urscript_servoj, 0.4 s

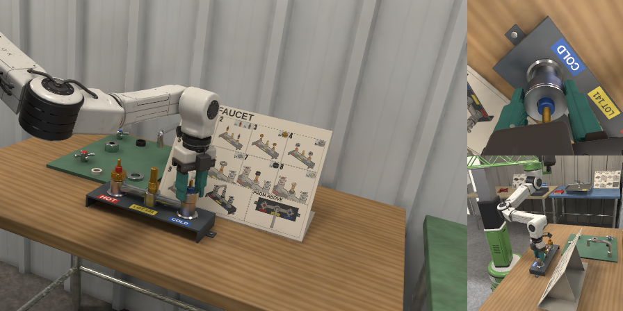R joints 126 72 -94 98 71 -89 108, 400 -546 97, 0 0 -100, -70 72 0, 45. Torso joints 509. Base. Camera -639 -658 606, 94 2 -35, 7 -99 14
servoj([2.1981, 1.2508, -1.6398, 1.7058, 1.2463, -1.5491, 1.8904])
rq_move(134)
set_torso([0.509])
set_base([0.000, 0.000, 0.0000])

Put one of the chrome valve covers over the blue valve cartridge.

servoj([2.1970, 1.2459, -1.6430, 1.7008, 1.2413, -1.5453, 1.8880])
rq_move(101)
set_base([0.000, 0.000, -0.0002])
